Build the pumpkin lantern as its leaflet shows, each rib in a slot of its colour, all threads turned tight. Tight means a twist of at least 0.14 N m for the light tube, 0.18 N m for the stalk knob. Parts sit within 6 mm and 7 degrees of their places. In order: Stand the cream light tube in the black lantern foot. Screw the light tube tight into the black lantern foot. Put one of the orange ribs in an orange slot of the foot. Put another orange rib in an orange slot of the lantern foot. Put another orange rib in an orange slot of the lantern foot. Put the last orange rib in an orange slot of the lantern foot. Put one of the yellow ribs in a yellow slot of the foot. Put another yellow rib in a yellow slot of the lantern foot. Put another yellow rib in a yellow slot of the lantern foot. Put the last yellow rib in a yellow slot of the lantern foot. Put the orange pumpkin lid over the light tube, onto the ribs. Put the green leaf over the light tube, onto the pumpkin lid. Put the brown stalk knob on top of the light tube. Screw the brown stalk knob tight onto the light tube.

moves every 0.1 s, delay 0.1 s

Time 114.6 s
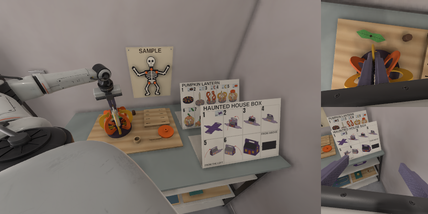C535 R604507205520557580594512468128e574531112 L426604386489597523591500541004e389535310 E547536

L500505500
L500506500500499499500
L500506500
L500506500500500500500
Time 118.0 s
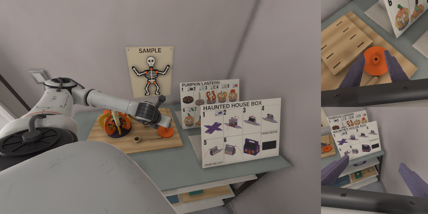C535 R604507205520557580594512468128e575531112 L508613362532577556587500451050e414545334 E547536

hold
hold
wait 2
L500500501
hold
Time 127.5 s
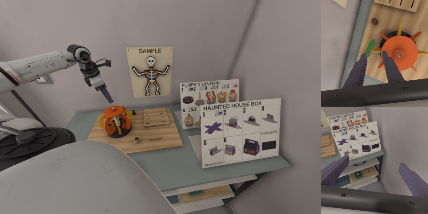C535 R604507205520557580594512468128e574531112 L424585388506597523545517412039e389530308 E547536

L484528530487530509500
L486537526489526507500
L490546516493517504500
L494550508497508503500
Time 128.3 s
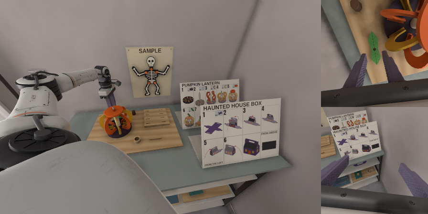C535 R604507205520557580594512468128e574531112 L417617400499600499500499400039e404539327 E547536

hold
hold
L501514499
L502527498500499499500
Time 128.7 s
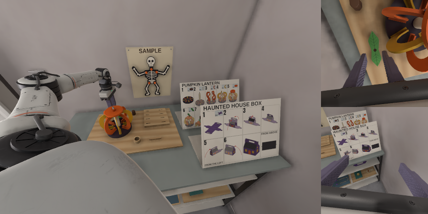C535 R604507205520557580594512468128e574531112 L417618401500600500500500400039e404539327 E547536

L501529499
L500523500
L500512500
L500504500
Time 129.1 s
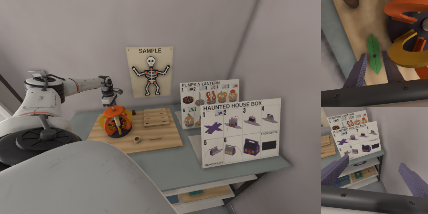C535 R604507205520557580594512468128e574531112 L418629400500600500501500400039e406541329 E547536

hold
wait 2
L500502500
L500504500
L500506500
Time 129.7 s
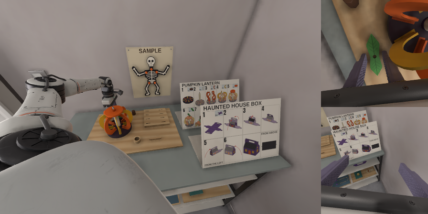C535 R604507205520557580594512468128e574531112 L418630400500600500501500400039e406541329 E547536

L500505500
L500500500
hold
hold
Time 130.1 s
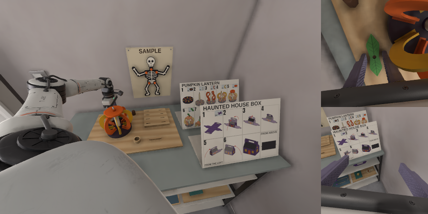C535 R604507205520557580594512468128e574531112 L418630400500600500501500400039e406541329 E547536

hold
hold
hold
L500500500500500500496
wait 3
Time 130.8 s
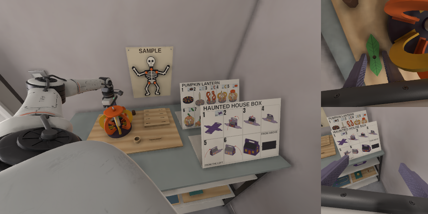C535 R604507205520557580594512468128e574531112 L418630400500600500501500400039e406541329 E547536

L500500500500500500496
hold
L500500500500500500496
hold
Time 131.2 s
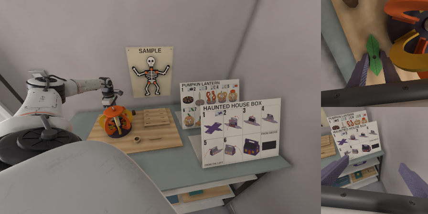C535 R604507205520557580594512468128e574531112 L418630400500600500501500400027e406541329 E547536

L500500500500500500496
hold
L500500500500500500496
hold
hold
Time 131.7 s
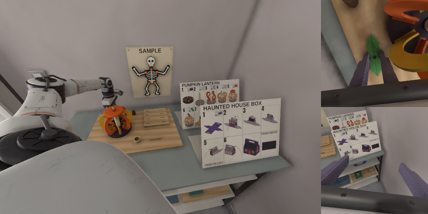C535 R604507205520557580594512468128e574531112 L418630400500600500501500400026e406541329 E547536

hold
L500475500
L500450500500498500500
L500439499500492500500
L501441499500487500500
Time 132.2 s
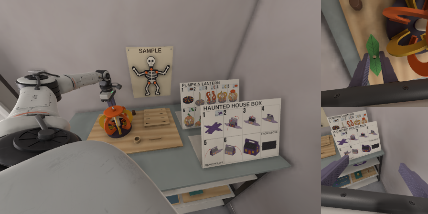C535 R604507205520557580594512468128e574531112 L418613400500600501506501400025e403538326 E547536

L501442498499484500500
L503444493499483500500
L511452479499482500500
L519462465500482500500
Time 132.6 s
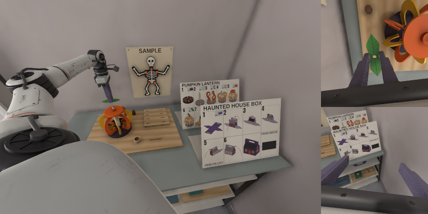C535 R604507205520557580594512468128e574531112 L420590396500600501530501405025e401535324 E547536

L524475454500483500500e478490476
L526486450499484500500e479491473
L525497454498486499500e484490477
L520504462498489499500e489493483
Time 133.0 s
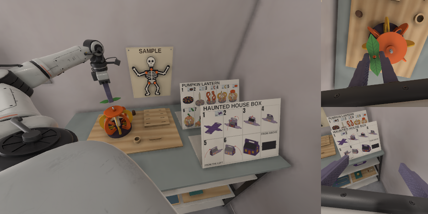C535 R604507205520557580594512468128e574531112 L429582379499600502550502413025e394531315 E547536

L512505477498493499500
L505502492
hold
hold
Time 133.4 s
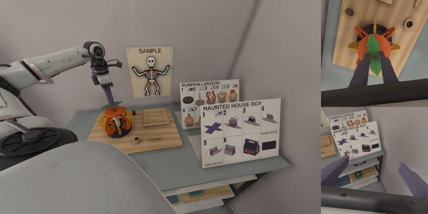C535 R604507205520557580594512468128e574531112 L433583371500600500557500418025e390529310 E547536

hold
L500502500501500499500
L500505501501500498500
L500506501501501498500
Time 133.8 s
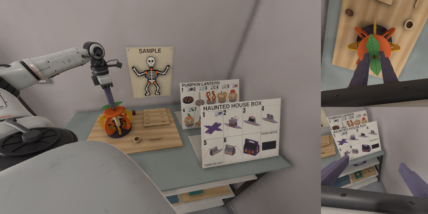C535 R604507205520557580594512468128e574531112 L433584371501600501557500418025e390529310 E547536

L500506501501501498500
L500506500
L500505500
L500505500
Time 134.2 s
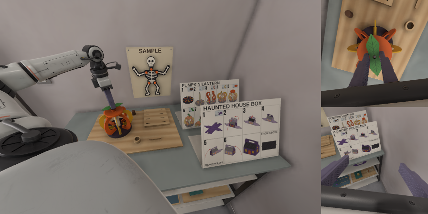C535 R604507205520557580594512468128e574531112 L433587371503600502556500417025e389529308 E547536

L500506500
L500506500
L500505500
L500505500
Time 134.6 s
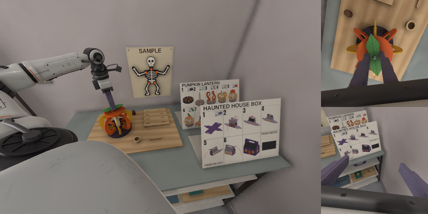C535 R604507205520557580594512468128e574531112 L433589371503600502556500417025e389529308 E547536

hold
L500500500
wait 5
L500500500500500500514
hold
L501500500
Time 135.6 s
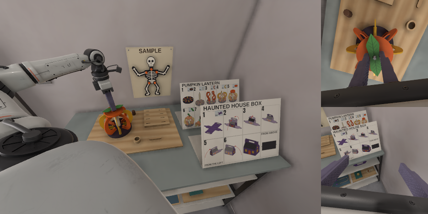C535 R604507205520557580594512468128e574531112 L433590371503600502556500417026e389529308 E547536

hold
L500499500500499500507
L499485500500494500500
L499466500499487500500
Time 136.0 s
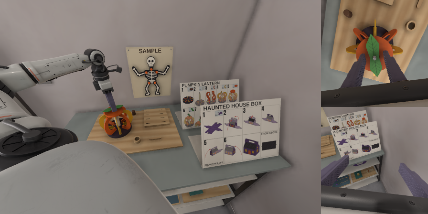C535 R604507205520557580594512468128e574531112 L433589371503600502557500418045e389529308 E547536

L503467505499474500500
L506484513498460500500
L509500521498453500500
L511508527499451500500
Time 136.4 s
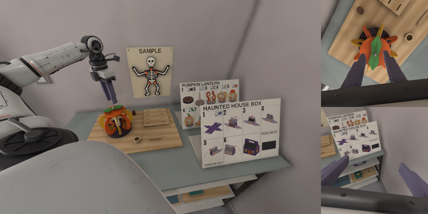C535 R604507205520557580594512468128e574531112 L435578375503600501588498452045e394530315 E547536

L512511528499451501500
L513512528499451501500
L513512529499452500500
L513512529500452500500
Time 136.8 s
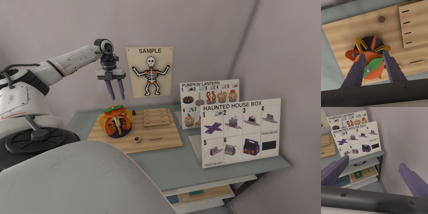C535 R604507205520557580594512468128e574531112 L440583387502600500597498523045e403536326 E547536

L512512528500451501500
L513512528500451501500
L513517528500452501500e528512519
L513524528500452501500e529509517
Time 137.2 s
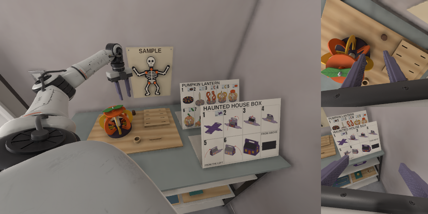C535 R604507205520557580594512468128e574531112 L446589399501600499557500582045e416543335 E547536

L509535522500463501500
L505548513501478501500
L502551506501489501500
L501547502
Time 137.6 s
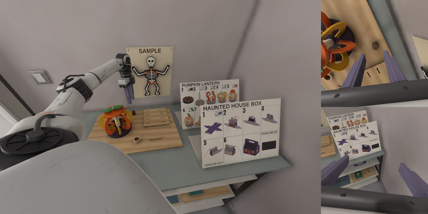C535 R604507205520557580594512468128e574531112 L449606407500600499513501599045e422548338 E547536

L500531501
L499512500
L500501500
hold
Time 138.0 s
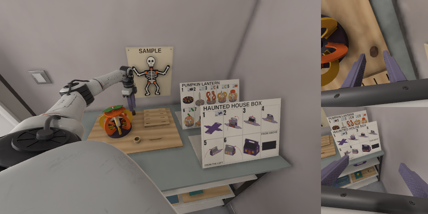C535 R604507205520557580594512468128e574531112 L449617407500600499511501599045e422550338 E547536

L500500500
L500508500500501500500
L499520500500502500500
L500526500500502499500
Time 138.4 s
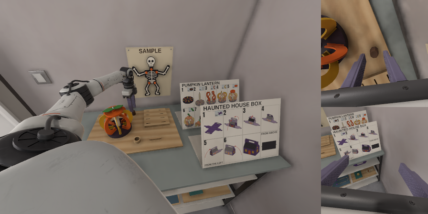C535 R604507205520557580594512468128e574531112 L449619407500600500513500599045e422550338 E547536

L500526500
L500517499
hold
L499500500
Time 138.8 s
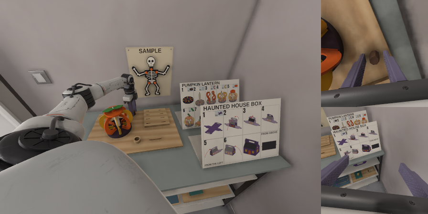C535 R604507205520557580594512468128e574531112 L449628407501600500514500599045e422553337 E547536

L500500500501500500460
L500500501500500500460
L500500500500500500460
hold
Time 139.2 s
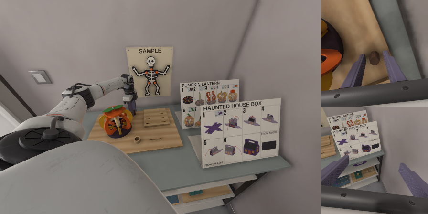C535 R604507205520557580594512468128e574531112 L449628407501600500514500599030e422553337 E547536

L499500500500500501470
hold
hold
hold
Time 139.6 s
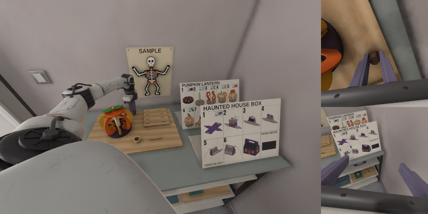C535 R604507205520557580594512468128e574531112 L449628407500600500514500599025e422553338 E547536

hold
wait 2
L500476500500499500500
L500453500500497500500
L500444500500494500500
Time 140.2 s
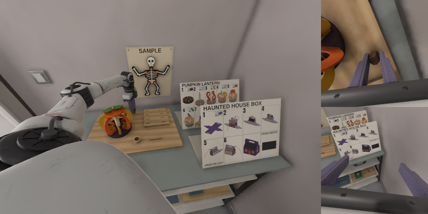C536 R604507205520557580594512468128e574531112 L449621407500600500513500599025e422552337 E547536

L500445499500491500500
L500446499500490500500
L498447496499489500500
L494452485499489500500
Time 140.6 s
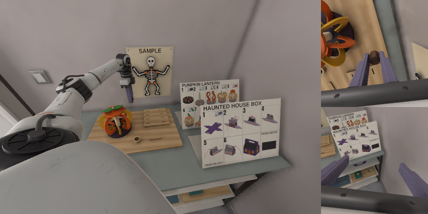C535 R604507205520557580594512468128e574531112 L449594406500600500497500600025e422545338 E547536

L489460473500488500500
L482473462500488500500
L479485454499489500500
L478491450499490500500
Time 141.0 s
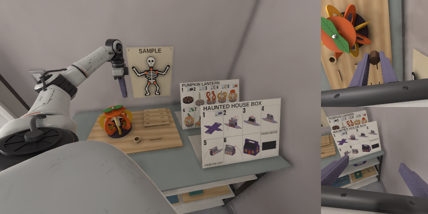C535 R604507205520557580594512468128e574531112 L442582392499600501480498598025e407538329 E547536

L479494450499491499500e458475457
L482500455498492499500
L486506464498493499500
L493507479
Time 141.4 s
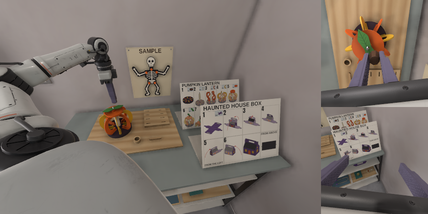C535 R604507205520557580594512468128e574531112 L434581373499600501468499595025e392529312 E547536

hold
L500501499
hold
hold
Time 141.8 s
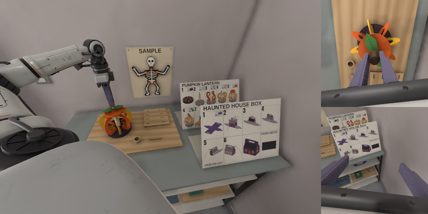C535 R604507205520557580594512468128e574531112 L433582371500600500467500594025e391528310 E547536

L499502500500499500500
L499505501
L499506501
L499505501
L500505500
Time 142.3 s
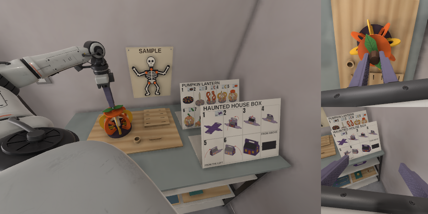C535 R604507205520557580594512468128e574531112 L433583371500600500466500594025e391528310 E547536

L500506500
L500500500
hold
hold
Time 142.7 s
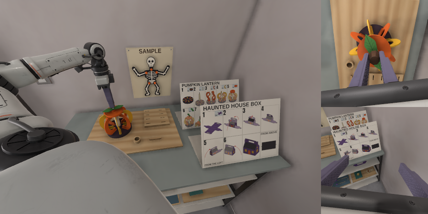C535 R604507205520557580594512468128e574531112 L433584371500600500466500594025e391528310 E547536

hold
hold
hold
hold
L500498500
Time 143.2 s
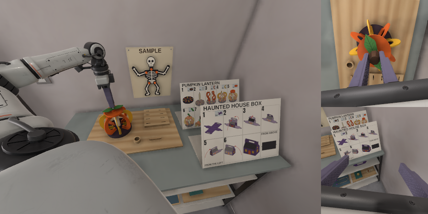C535 R604507205520557580594512468128e574531112 L433584371500600500466500594025e391528310 E547536

L500496500
hold
hold
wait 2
L500501499500501500500
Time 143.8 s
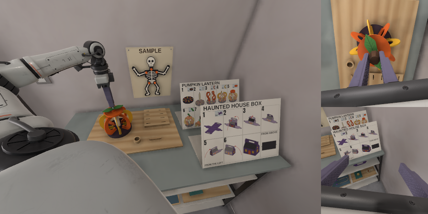C535 R604507205520557580594512468128e574531112 L433583371500600500466500594025e391528310 E547536

L500503499
L500505500
L500506500
L500506500
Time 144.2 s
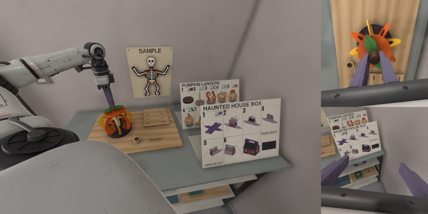C535 R604507205520557580594512468128e574531112 L433585371500600500467500594025e390527310 E547536

L500505500
L500504500
L500505500
L500500500
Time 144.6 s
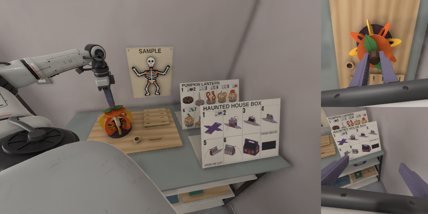C535 R604507205520557580594512468128e574531112 L433586371500600500467500594025e390527310 E547536

hold
hold
hold
hold
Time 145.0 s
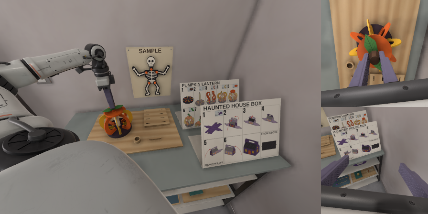C535 R604507205520557580594512468128e574531112 L433585371500600500467500594025e390527310 E547536

hold
L499502500500523500500
L499503500500546500500
L500503500500555500500
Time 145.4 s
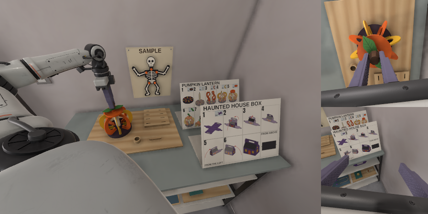C535 R604507205520557580594512468128e574531112 L433586371500600500489500599025e390527310 E547536

L500503500499556500500e500504501
L499503500499556500500
L499503499500556500500
L499503499500556500500
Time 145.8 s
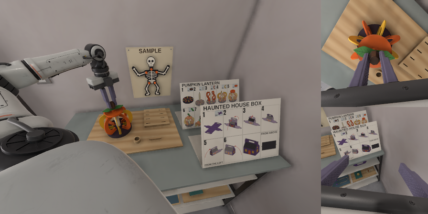C535 R604507205520557580594512468128e574531112 L433585371500600500566500575025e390528310 E547536

L499503500499556500500e500504501
L499503500499556500500
L499503500500556500500
L499503500500556500500
